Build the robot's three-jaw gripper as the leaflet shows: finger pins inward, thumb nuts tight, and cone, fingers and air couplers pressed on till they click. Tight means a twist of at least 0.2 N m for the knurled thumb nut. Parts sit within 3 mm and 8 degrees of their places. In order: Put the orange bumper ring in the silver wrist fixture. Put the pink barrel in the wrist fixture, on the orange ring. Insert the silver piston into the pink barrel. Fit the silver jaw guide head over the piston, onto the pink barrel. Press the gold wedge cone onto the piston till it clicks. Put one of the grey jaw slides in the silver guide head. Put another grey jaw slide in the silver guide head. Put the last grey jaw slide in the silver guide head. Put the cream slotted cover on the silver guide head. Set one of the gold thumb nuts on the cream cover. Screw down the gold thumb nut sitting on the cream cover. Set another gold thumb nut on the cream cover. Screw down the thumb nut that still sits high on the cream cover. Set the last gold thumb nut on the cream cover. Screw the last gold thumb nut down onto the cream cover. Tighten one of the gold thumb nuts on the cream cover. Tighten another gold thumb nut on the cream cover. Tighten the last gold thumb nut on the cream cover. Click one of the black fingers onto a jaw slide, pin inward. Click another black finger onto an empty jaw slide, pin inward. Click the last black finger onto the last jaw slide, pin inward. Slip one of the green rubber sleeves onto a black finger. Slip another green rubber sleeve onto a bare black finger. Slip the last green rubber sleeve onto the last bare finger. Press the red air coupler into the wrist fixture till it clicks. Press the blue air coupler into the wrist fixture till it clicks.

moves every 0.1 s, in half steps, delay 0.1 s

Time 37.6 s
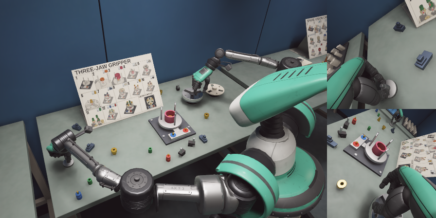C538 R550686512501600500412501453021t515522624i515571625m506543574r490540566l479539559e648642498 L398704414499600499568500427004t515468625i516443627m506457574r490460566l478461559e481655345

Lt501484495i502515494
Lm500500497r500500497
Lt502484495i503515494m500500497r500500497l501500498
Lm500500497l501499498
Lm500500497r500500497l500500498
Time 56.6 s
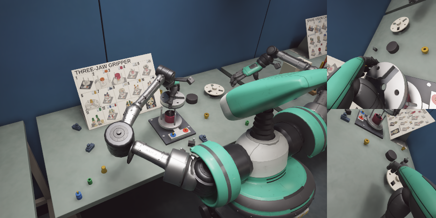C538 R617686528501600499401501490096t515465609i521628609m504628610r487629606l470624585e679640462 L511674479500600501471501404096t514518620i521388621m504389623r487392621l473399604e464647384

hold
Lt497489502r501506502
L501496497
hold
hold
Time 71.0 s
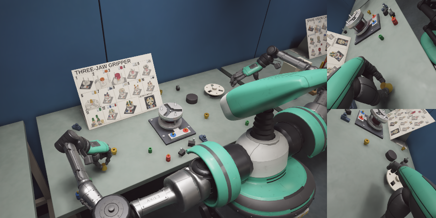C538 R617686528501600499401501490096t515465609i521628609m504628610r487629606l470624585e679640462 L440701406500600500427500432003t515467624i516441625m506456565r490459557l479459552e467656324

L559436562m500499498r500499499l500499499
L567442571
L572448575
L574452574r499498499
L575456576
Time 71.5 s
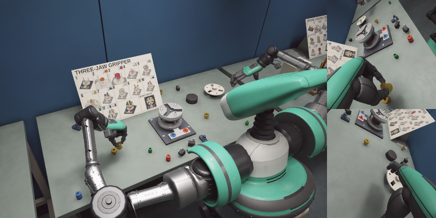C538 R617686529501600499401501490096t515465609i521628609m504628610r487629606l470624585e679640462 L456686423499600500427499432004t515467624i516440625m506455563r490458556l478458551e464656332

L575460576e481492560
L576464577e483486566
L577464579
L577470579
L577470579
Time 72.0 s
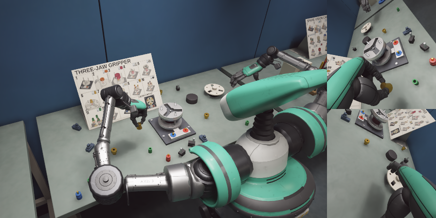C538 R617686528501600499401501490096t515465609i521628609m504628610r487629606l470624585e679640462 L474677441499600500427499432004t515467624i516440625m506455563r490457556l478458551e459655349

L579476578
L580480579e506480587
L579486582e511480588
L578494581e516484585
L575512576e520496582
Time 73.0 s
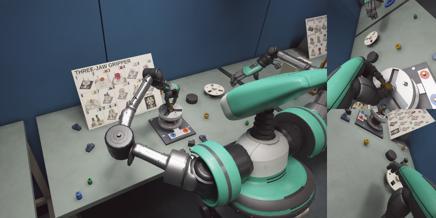C538 R617686529501600499401501490096t515465609i521628609m504628610r487629606l470624585e679640462 L509679477500600500427500432004t515467624i516440625m506455563r490457556l478458551e464651386

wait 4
L499500498
hold
hold
hold
L499504498
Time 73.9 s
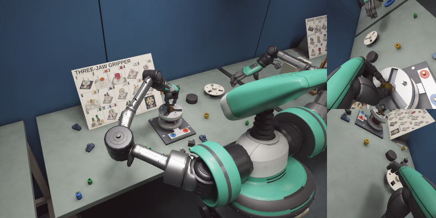C538 R617686529501600499401501490096t515465609i521628609m504628610r487629606l470624585e679640462 L509680477500600501427500432004t515467624i516440625m506455563r490457556l478458551e464652386

L499508498
L500508500
L501506502
L501506502
L500506500
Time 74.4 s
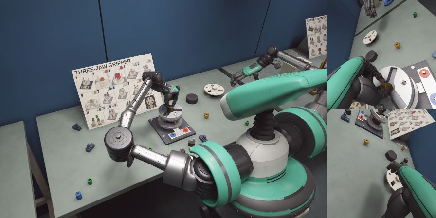C538 R617686529501600499401501490096t515465609i521628609m504628610r487629606l470624585e679640462 L509681478500600500427500432004t515467624i516440625m506455563r490457556l478458551e464652386

L502504499
L502504499
hold
hold
hold
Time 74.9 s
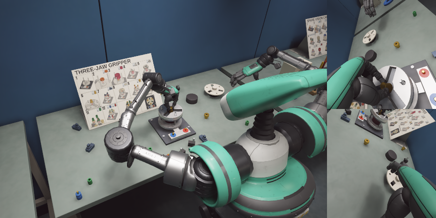C538 R617686529501600499401501490096t515465609i521628609m504628610r487629606l470624585e679640462 L509683478500600500427500432004t515467624i516441625m506455563r490457556l478458551e464653386

L499504498t503476491i505524490
L499510498t503473489i505526488
L500512500499502503500t503472488i505527487
L500512500
L500514500500500500500
L500518500
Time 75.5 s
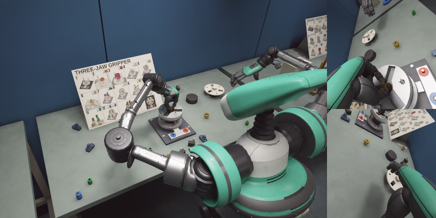C538 R617686528501600499401501490096t515465609i521628609m504628610r487629606l470624585e679640462 L509684477499600501426500433003t515466624i516441625m506455563r490457556l478458551e464653386

L498522501
L498524501
hold
hold
L498516501
L500506500
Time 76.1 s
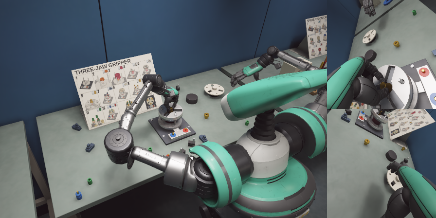C538 R617686528501600499401501490096t515465609i521628609m504628610r487629606l470624585e679640462 L509684477499600502427501432003t515466624i517442625m506455563r490457556l478458551e463654385

L500498500
L500490500
L500484500
L500480500e502484503
L500486500
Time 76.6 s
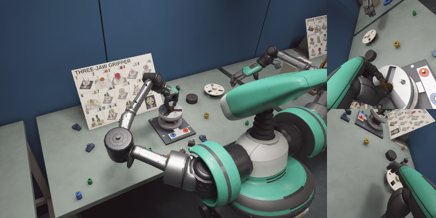C538 R617686529501600499401501490096t515465609i521628609m504628610r487629606l470624585e679640462 L509683478499600501426500432003t515466624i517441625m506455563r490457556l478458551e464653386

hold
hold
hold
L501498497
L501496497
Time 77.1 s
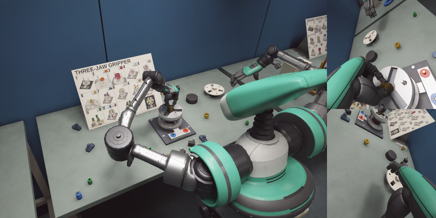C538 R617686529501600499401501490096t515465609i521628609m504628610r487629606l470624585e679640462 L509681478499600501426500432003t515466624i517441625m506455563r490457556l478458551e464652386

L500494500
L500494500
L500494500
hold
hold
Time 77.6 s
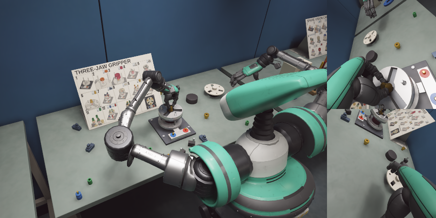C538 R617686529501600499401501490096t515465609i521628609m504628610r487629606l470624585e679640462 L509681478499600501426500432003t515466624i517441625m506455563r490457556l478458551e464652386

L502504499
L502514499
L501520497
L499522498t503478492i502520491
L500514500t501493498i500507498
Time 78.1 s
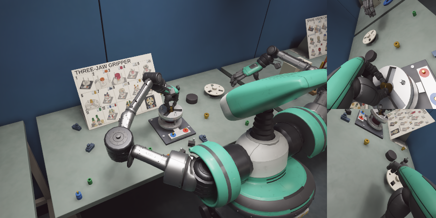C538 R617686528501600499401501490096t515465609i521628609m504628610r487629606l470624585e679640462 L509683477499600501426500432003t514466624i517441625m506455563r490457556l478458551e464653386

L500508500498500501500t500501500i501500500
Li501499500
Lt501501500i501498500
Lt500502500i500498500
Lt500503499i500495500
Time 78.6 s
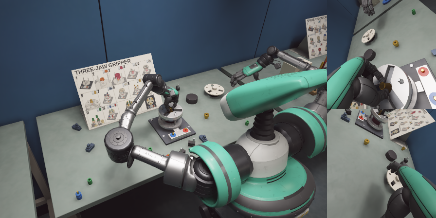C538 R617686529501600499401501490096t515465609i521628609m504628610r487629606l470624585e679640462 L509685477499600500426499432006t515469624i517440625m506455563r490457556l478458551e464653386

Lt499503499
Lt499503500i500495501
Li500494501
Lt500500501i498496501m500501512r501503510l501503509
Lt500495499i499502499m500501510r501503509l501503507
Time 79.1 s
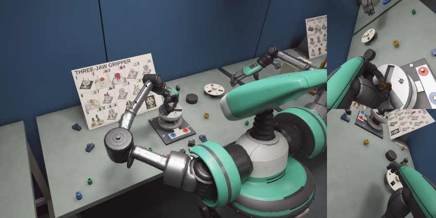C538 R617686528501600499401501490096t515465609i521628609m504628610r487629606l470624585e679640462 L509685477499600500427499432009t515471624i517439624m506455563r490457556l478458551e464653386

Lt501491498i500506498m500500504r500501504l501501503
Lt500502500i499495501m500500502r500500502l500500502
Lt499504501i498494502m500500502r500500502
Lt500505501i498492502
L500498500t500502501i498492502m500500502
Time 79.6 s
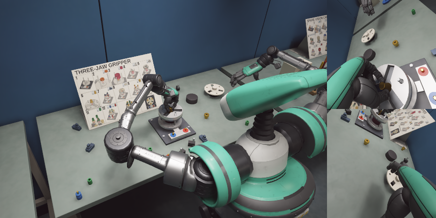C538 R617686528501600499401501490096t515465609i521628609m504628610r487629606l470624585e679640462 L509685477499600500426499432008t515471624i516439624m506457573r490460565l479461559e464653386

L501490502i498492502m500500501r500500501
L501476502t500502500i498490502
L508454497500508500500i499490501
L515438490500518500500t500501500i500497500
L529448482500534500500i501503499
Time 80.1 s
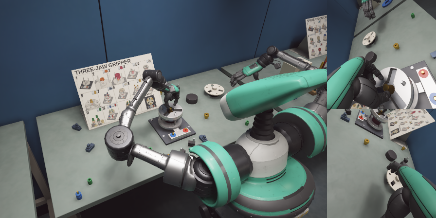C538 R617686529501600499401501490096t515465609i521628609m504628610r487629606l470624585e679640462 L509680477499600500425499434016t515474624i514429626m506457574r490460566l479461559e464652387

L540470474500550500500e512488523
L549492469500562500500i500503499
L549504466500566500500
L551516465500568500500i500501500
L551520465498568501500
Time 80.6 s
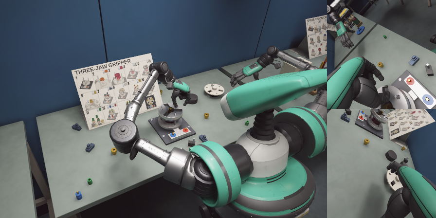C538 R617686528501600499401501490096t515465609i521628609m504628610r487629606l470624585e679640462 L521674469499600501402499479014t515474625i515432625m506457574r490460566l479461559e467651393

L554524465497566499500e523512540
L554528465497566499500e525512539
L551530465500566500500e528514539
L551534465500568500500e530516540
L553540464500568500500e534518542
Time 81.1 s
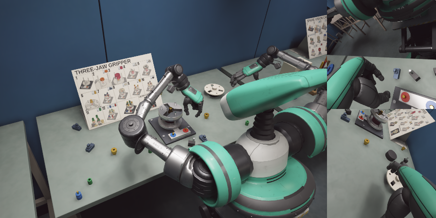C538 R617686529501600499401501490096t515465609i521628609m504628610r487629606l470624585e679640462 L535681460499600502408498539014t515474625i515432625m506457574r490460566l479461559e473654403

L553544464498566501500e537520543
L550548468498564501500e537522538
L545552471500558500500e534524535
L534550476499544498500e524522523
L521540484500526500500e516518514
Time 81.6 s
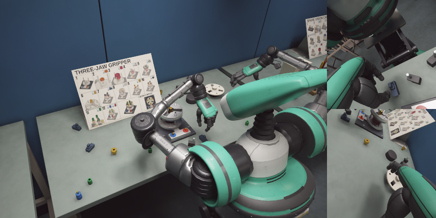C538 R617686529501600499401501490096t515465609i521628609m504628610r487629606l470624585e679640462 L547693452499600501443498582014t515474625i515432625m506457574r490460566l479461559e483660413

L507522493500512500500
L502508496
hold
hold
L501512502
L500524500
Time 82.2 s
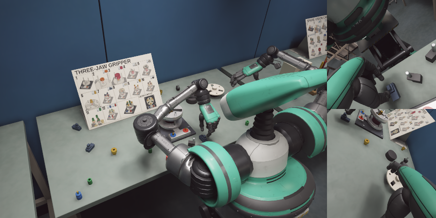C538 R617686529501600499401501490096t515465609i521628609m504628610r487629606l470624585e679640462 L549698451500600501450499587014t515474625i515432625m506457574r490460566l479461559e485662415

L500530500
L500526500
L500516500
hold
hold
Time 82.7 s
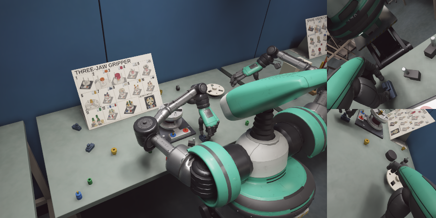C538 R617686529501600499401501490096t515465609i521628609m504628610r487629606l470624585e679640462 L549704451499600501450499587014t515474625i515432625m506457574r490460566l479461559e485666415

Lt500497500i500503500
Lt500495500i500505500
Lt500495500i500505500
Lt500495500i500505500
Lt500495500i501505500
Lt500495500i501505500
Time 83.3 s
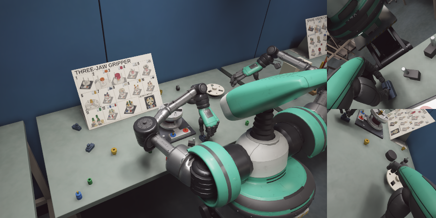C538 R617686529501600499401501490096t515465609i521628609m504628610r487629606l470624585e679640462 L549704451499600501450499587006t515468625i515438626m506457574r490460566l479461559e485666415

Lt500495500i501506500
Lt500496499i500504499
Lt501490496i501510496m500500498r500500498l500500498
Lt501484494i502516493m500500497r500500497l501500497
Lt502483493i503516493m500500497
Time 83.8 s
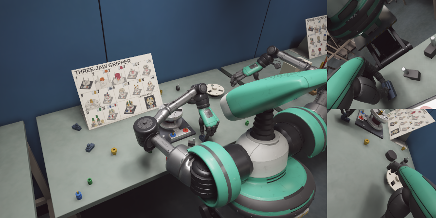C538 R617686529501600499401501490096t515465609i521628609m504628610r487629606l470624585e679640462 L549704451499600501450499587001t515465624i516442625m506456573r490460565l479461558e485665415

Lt502482494i503517494m500500497r500500497l501499497
Li503516494m500500497r500500497
Lm500500497l500500498
Lm500500497r500500497l500500498
L500496500
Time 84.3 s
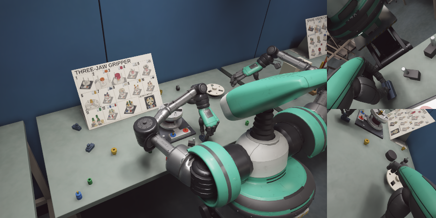C538 R617686529501600499401501490096t515465609i521628609m504628610r487629606l470624585e679640462 L549704451500600501450499587000t515464624i516442625m506456568r491460561l479460554e485666415

L500480500500498500500i502517493m500500497r499499497l500499498
L498460501500494500500
L490432506500480500500m500500497r500499498e488466493
L480416513500462500500m500499498l500499499e480458484
L472416520500446500500e471460473
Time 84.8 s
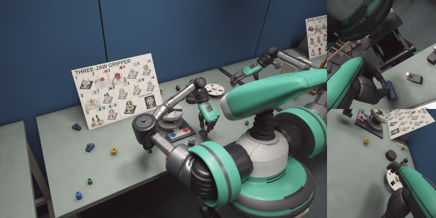C538 R617686529501600499401501490096t515465609i521628609m504628610r487629606l470624585e679640462 L548696451499600501445499583000t515465624i516442625m507456565r490459557l479459552e484662414

L469432522500438500500m500499499r499499499e468470468
L467446526500434500500e466476462
L467454526500434500500e467480460
L466460524500434500500e468480458
L467468523500434500500e468484458
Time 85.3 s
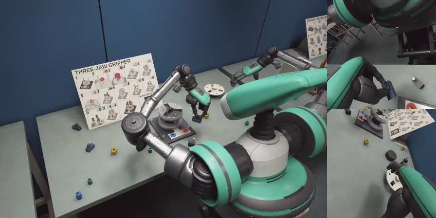C538 R617686529501600499401501490096t515465609i521628609m504628610r487629606l470624585e679640462 L540678458499600501407499537001t515465624i516442625m507455563r490458556l478458551e476654406

L469468525500434500500e471484459
L467472526500432500500e474482455
L467474526503432501500
L467478523503434501500
L467482523500434500500
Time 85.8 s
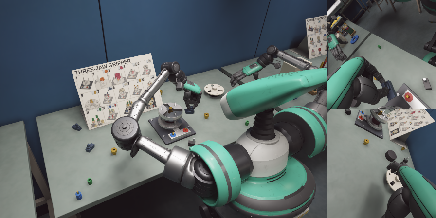C538 R617686529501600499401501490096t515465609i521628609m504628610r487629606l470624585e679640462 L531671465499600501403499477001t515465624i516442625m507455563r490458556l478458551e469649395

L467482526500434500500
L467486526500434500500e488478467
L467486523502434499500e491472468
L467488523503434501500
L467488523501432502500
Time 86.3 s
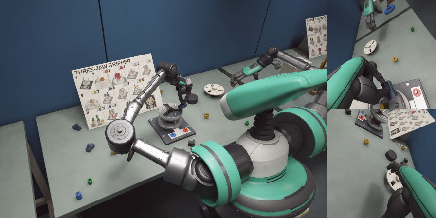C538 R617686529501600499401501490096t515465609i521628609m504628610r487629606l470624585e679640462 L523668471499600500428500430001t515465624i516442625m507455563r490458556l478458551e465644387

L469492525500432500500
L469496525500434500500
L467500526500434500500
L467500526501432502500e513470509
L469506525501432502500
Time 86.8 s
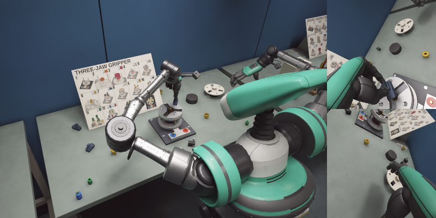C538 R617686529501600499401501490096t515465609i521628609m504628610r487629606l470624585e679640462 L513666478500600500487500401001t515465624i516442625m507455563r490458556l478458551e466639384

L469510525501434502500
L469522525498436501500
L472530523498440501500
L481538515498456501500
L488538508501474502500e506502513
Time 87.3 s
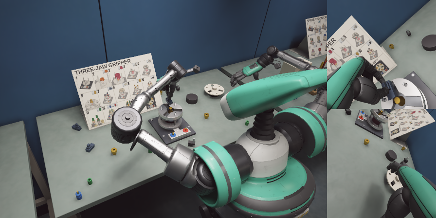C538 R617686529501600499401501490096t515465609i521628609m504628610r487629606l470624585e679640462 L506671485500600500542500409001t515465624i516442625m507455563r490458556l478458551e469635390

L495524503e504498507
L500508500
L500500500500500500500
hold
hold
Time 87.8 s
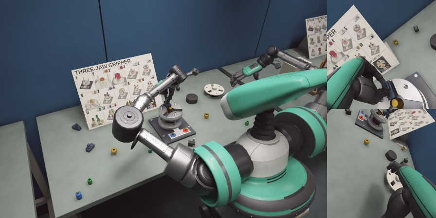C538 R617686528501600499401501490096t515465609i521628609m504628610r487629606l470624585e679640462 L504676486499600501549501413001t515465624i516442625m507455563r490458556l478458551e470635392

L502502499
L500504500498502501500
L500506500
L498506501
L497506499
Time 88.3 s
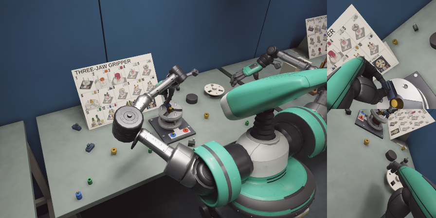C538 R617686529501600499401501490096t515465609i521628609m504628610r487629606l470624585e679640462 L504677486499600500548500412001t515465624i516442625m507455563r490458556l478458551e470635392

L497504499
L499504498
L502504499
L502504499
hold
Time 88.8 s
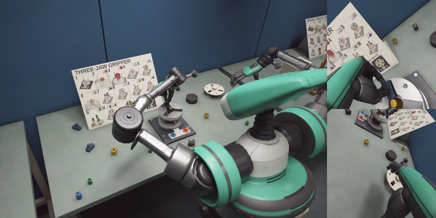C538 R617686529501600499401501490096t515465609i521628609m504628610r487629606l470624585e679640462 L504679486499600500548500412001t515465624i516442625m507455563r490458556l478458551e470636392

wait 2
Rt500501500i500499501m500499500
Rt500505504i498494505m500480506r500491505l500499502
Rt502511509i496489509m500445500r500458509l501481515
Rt499516512i495482512m501429479r501421486l506439517
Rt500516510i496483510m502442460r502427463l509421487
